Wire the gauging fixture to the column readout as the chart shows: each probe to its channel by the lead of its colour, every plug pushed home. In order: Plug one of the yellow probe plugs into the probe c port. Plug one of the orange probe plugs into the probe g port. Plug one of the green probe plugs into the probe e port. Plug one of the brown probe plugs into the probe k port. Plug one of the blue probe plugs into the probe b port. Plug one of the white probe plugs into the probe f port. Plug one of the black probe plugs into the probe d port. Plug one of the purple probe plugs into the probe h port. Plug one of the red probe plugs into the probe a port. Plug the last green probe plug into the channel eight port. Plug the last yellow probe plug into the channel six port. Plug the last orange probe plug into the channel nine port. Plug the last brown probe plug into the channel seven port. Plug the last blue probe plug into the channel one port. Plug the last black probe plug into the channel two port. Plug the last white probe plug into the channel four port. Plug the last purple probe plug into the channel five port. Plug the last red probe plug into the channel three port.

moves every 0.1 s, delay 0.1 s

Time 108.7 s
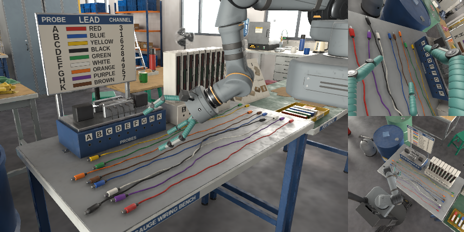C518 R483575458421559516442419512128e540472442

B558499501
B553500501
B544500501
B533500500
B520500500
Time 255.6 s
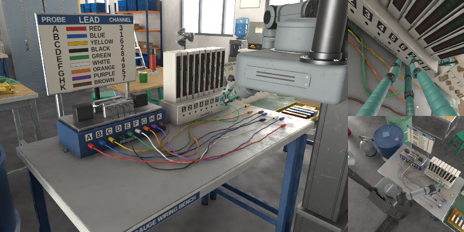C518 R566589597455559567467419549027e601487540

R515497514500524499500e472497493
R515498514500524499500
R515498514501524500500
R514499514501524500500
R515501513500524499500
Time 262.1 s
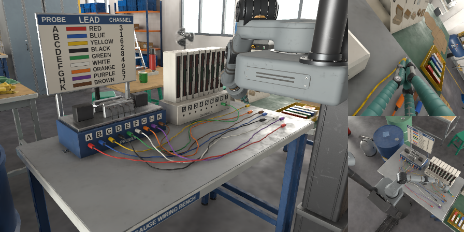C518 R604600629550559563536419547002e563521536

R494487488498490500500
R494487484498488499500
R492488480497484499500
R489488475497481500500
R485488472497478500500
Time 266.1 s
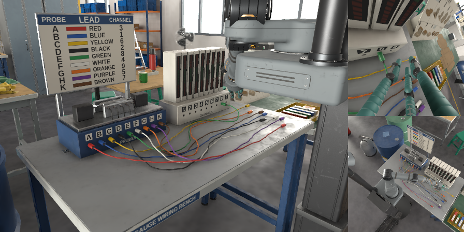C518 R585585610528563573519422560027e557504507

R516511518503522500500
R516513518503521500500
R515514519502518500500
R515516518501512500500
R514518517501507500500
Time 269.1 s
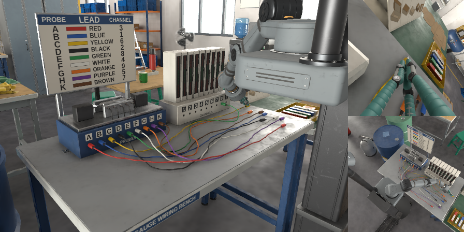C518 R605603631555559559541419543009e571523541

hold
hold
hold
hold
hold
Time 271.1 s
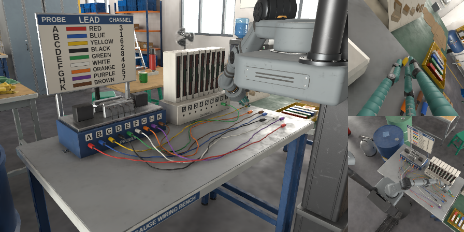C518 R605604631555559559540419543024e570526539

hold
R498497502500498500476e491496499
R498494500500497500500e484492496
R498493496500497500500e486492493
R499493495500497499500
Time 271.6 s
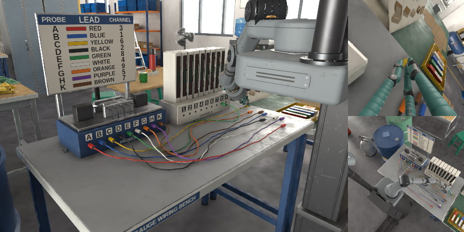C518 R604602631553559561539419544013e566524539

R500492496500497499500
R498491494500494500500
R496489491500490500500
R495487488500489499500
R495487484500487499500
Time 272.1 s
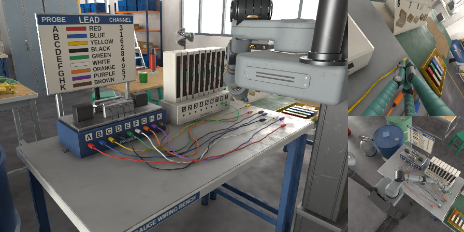C518 R603597627545559567533419549002e562521531

R493489481500484500500
R491489478500482500500
R488489475500480500500
R486491472500478500500
R485493471499478500500e513503464
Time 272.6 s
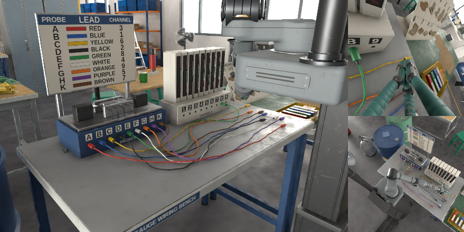C518 R596591615520559578514419557002e564520510

R484495472499478500500e514498470
R483496473500477500500e517496478
R481498473500477500500e518492485
R481499474500477501500e519489492
R480501474499477501500e517490496
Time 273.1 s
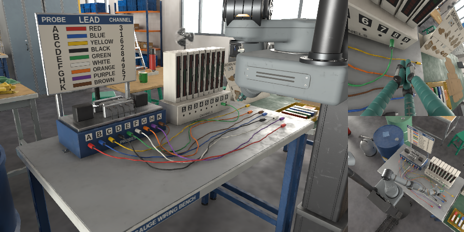C518 R586589600486560579489420558002e572519495

R479502476499477501500e515494501
R478503479500477500500e513497507
R478505480499477500500e512499513
R476506484499477501500
R476507489499479501500
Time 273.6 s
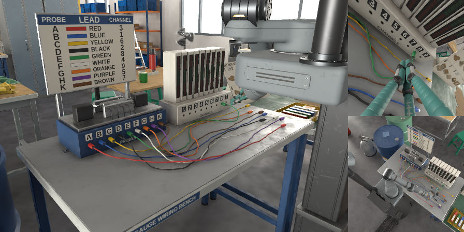C518 R574590587455560566465420549002e579517495

R478507496499484500500
R478507504499490500500
R479506510500495500500
R485504511500498500500
R491501509
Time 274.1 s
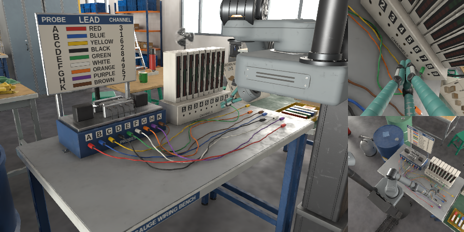C518 R562594588441560554455420541002e579518505

R497500505
hold
hold
hold
R502493503500501500525
R506487507500504500500
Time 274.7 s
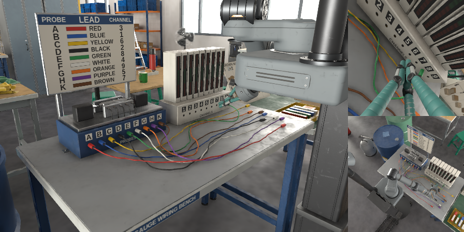C518 R561594590441560554456420541002e578518507

R510487510500510500500
R511491512501516500500
R512494514501520500500
R514495515501522500500
R515496516501524500500
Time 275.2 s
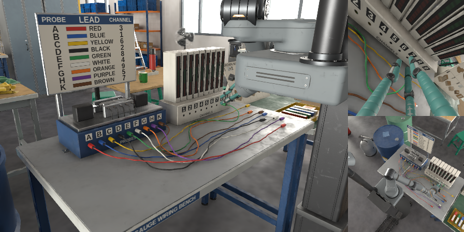C518 R566588595454560566466420549027e575516502

R515498515500524500500
R515499514500524500500
R515499515501524500500
R515500515501524499500
R515501515500524499500
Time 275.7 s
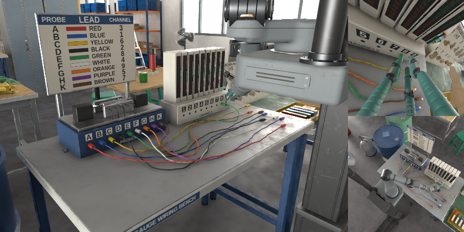C518 R574587603486559579490420559027e567515496

R515501515500524500500
R515502514501524500500
R516503514501524499500
R517504515500524499500
R517505515500524500500
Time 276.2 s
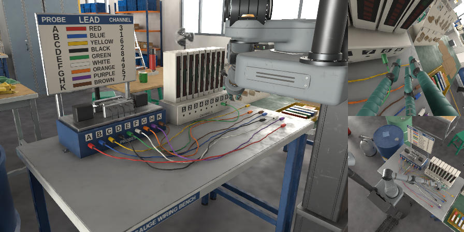C518 R583588611521559578516419557027e557516503

R518507515500523500500
R518509516500521499500
R518510516500519500500
R517512516500514500500
R516515515500508500500
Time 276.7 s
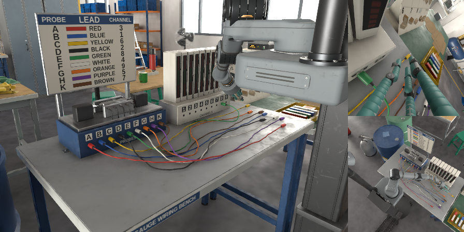C518 R592592620551559563537419545027e551519523

R512514512500504500500
R508511508e511502515
R503506504
hold
hold
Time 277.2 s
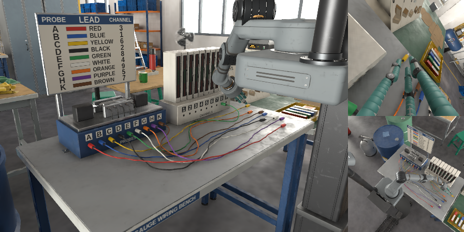C518 R598598625557558558541419542027e557522533

hold
R505502505
R511505510500499500500
R514508513
R513511513500498501500
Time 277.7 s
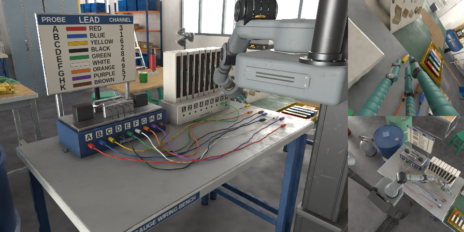C518 R600599627556558559540419542027e559522535

R510511510
R506507505
R502504502
hold
hold
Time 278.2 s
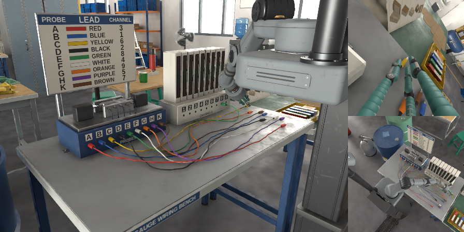C518 R605603631555559559540419543027e569525540

hold
hold
R500500500
R500500500500500500473
R500499501
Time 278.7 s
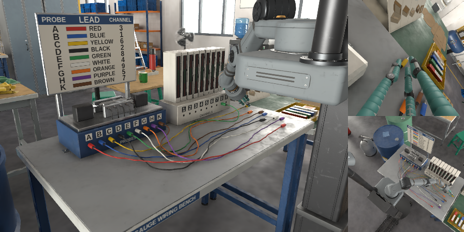C518 R605603631555559560540419543027e569525540

R500498501
R499501500
R499504498499499500509e507509495
R501504498e508510494
R502502499500500500500e504504498
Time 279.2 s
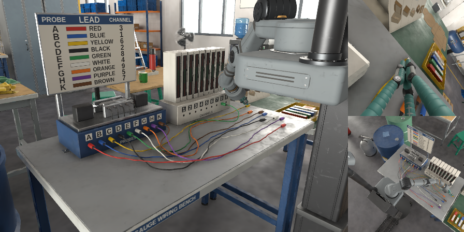C518 R604603631554559560540419544006e570526539

Re501500500
hold
hold
hold
R500496501500500500476
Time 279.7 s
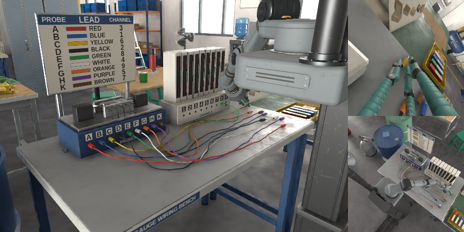C518 R605604631554559560540419544024e571527539

R500493501e509505495
R501498500e505501499
R502505499500500500503e496494505
R499506499e492491507
R498504499e493491506
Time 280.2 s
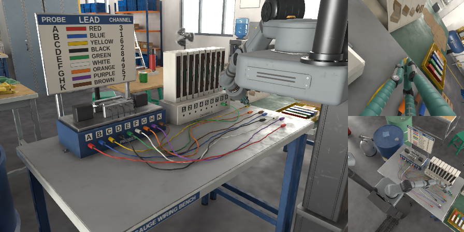C518 R605603631554559560540419544011e572527539

Re497495503
R501500500
hold
hold
hold
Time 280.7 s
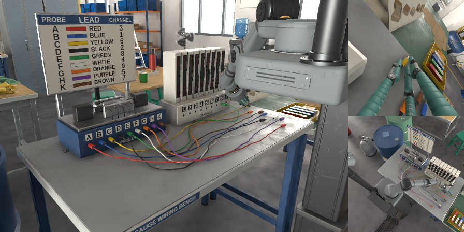C518 R605604631554559560540419543024e571525540

hold
R500497499500498500476e506479514
R499492497500497500500e508461521
R500490496500496500500e507463516
R498488493500492500500
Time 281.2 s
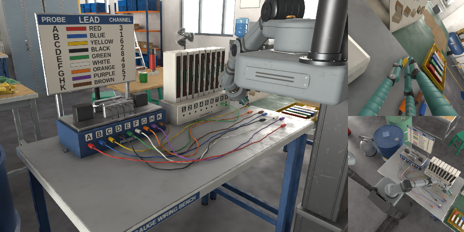C518 R604602631553559561538419544019e572517545

R495484487500486500500
R492482480499482500500e518456502
R490484475499479500500e521462493
R486487474499478500500e522472488
R485489472499478500500
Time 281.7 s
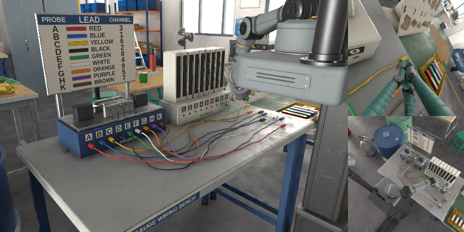C518 R601594623535558573524419553002e581496546

R483491472500477500500
R483494472500477500500
R482496472499476501500
R480497473499476501500
R480498473500476500500
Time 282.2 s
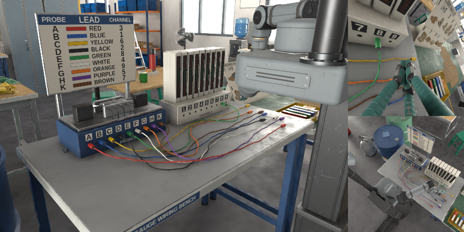C518 R592589607502559581500419559002e592487539

R479500473500477500500
R478501475500477500500
R478502476500476500500e524501503
R479504479499476500500e523503507
R477505481499476500500
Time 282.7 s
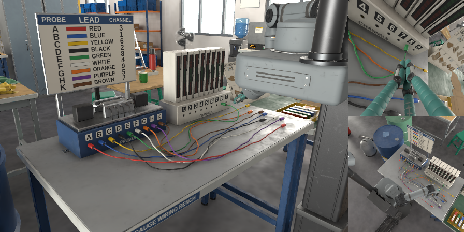C518 R580589592468560574475420554002e603485537

R476506485500478500500
R476506491500480500500
R477507498500485500500
R478507506500490500500
R481506511
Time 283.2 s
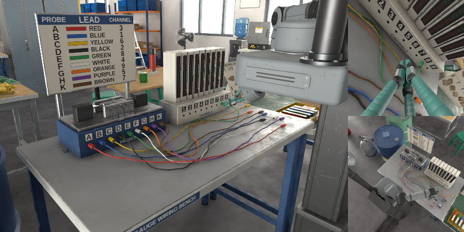C518 R567592585443560556457420542002e608488540

R486503512
R492501508
R497500503
hold
R500500500500499500500
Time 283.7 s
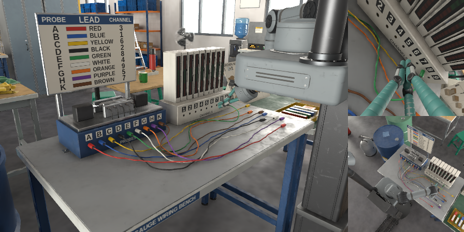C518 R560594590441560554456420541002e604491542

R500500500
hold
R500500500500500500525
R502495502500501500500
R505489505500503500500
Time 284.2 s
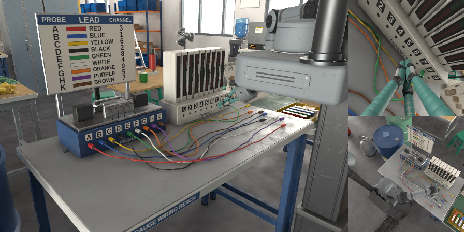C518 R560594590441560554455420540003e604491542

R508487509500507500500
R511490512500513500500
R512493514501519500500
R514495515501522500500
R514496515500523500500
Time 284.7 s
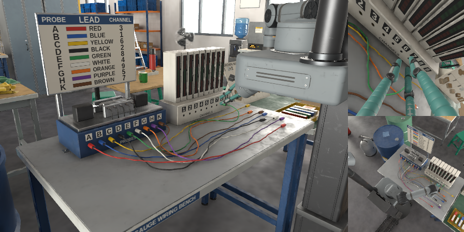C518 R565589595452560564464420548027e601485541

R515497515500524500500
R515499515501524500500
R515499515501524500500
R515500514500523499500
R514500514500523499500
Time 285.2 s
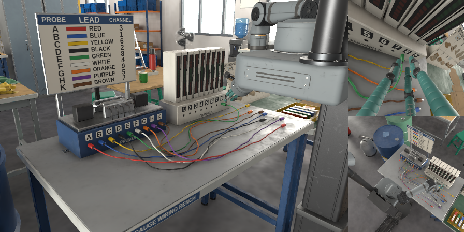C518 R574587603483559579488419558027e587484540

R515501515501524500500
R516502514501524500500
R516502514500524499500
R516502515500524499500
R516504515500524500500
